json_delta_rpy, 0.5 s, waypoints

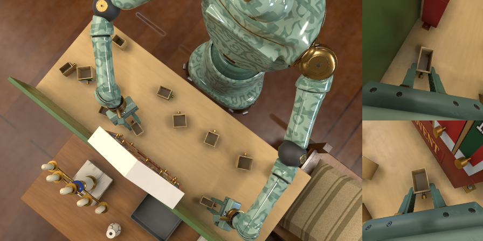R 600 -143 26, 16 55 -82, 96 -27 0, 35. L 657 302 32, 14 -55 -83, -97 -24 0, 29. Base. Camera 569 84 1335, -8 -6 -100, -62 79 0

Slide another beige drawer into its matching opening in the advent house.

{"right": {"position": {"x": -0.1, "y": 0.4, "z": 49.7}, "rotation": {"roll": 0.0, "pitch": -0.1, "yaw": 0.0}, "grip": 0.22}, "left": {"position": {"x": -0.2, "y": -0.2, "z": 48.3}, "rotation": {"roll": 0.0, "pitch": -0.1, "yaw": 0.0}, "grip": 0.00}, "base": {"forward": -0.1, "left": 0.0, "turn_left": 0.0}}
